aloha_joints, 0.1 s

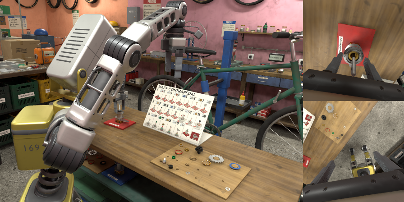R joints 150 -12 -132 38 -16 112 -138, 403 27 497, 0 0 -100, 0 -100 0, 110. L joints 65 91 -72 50 -85 85 90, 268 724 107, 0 0 -100, 76 65 0, 60. Torso joints 405. Base. Camera 141 -812 661, 21 93 -31, 98 -21 3
[1.128, 1.591, -1.249, 0.876, -1.484, 1.484, 1.564, 0.54, 2.618, -0.216, -2.300, 0.669, -0.271, 1.950, -2.410, 1.00, 0.405, 0.000, 0.000, 0.000]

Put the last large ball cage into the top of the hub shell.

[1.190, 1.600, -1.159, 0.893, -1.580, 1.603, 1.578, 0.54, 2.618, -0.216, -2.300, 0.669, -0.271, 1.950, -2.410, 1.00, 0.405, 0.000, 0.000, 0.000]
